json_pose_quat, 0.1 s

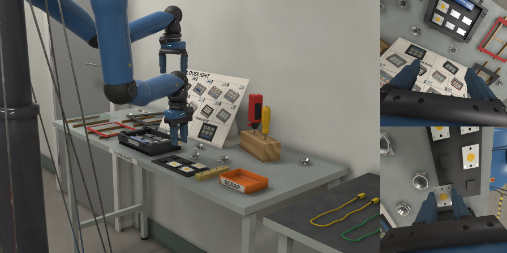R 437 -190 71, 3 -2 -100, -97 26 -3, 33. L 623 -22 293, 0 0 -100, 0 100 0, 94. Base. Camera -870 -1158 557, 79 56 -26, 58 -82 0
{"right": {"position": [0.437, -0.190, 0.071], "rotation": [0.005, -0.609, 0.793, -0.015], "gripper": 0.033}, "left": {"position": [0.623, -0.022, 0.293], "rotation": [0.000, 0.000, 1.000, 0.000], "gripper": 0.094}, "base": [0.000, 0.000, 0.000]}

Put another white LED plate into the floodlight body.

{"right": {"position": [0.465, -0.138, 0.077], "rotation": [0.013, -0.607, 0.794, -0.017], "gripper": 0.024}, "left": {"position": [0.624, -0.022, 0.292]}}
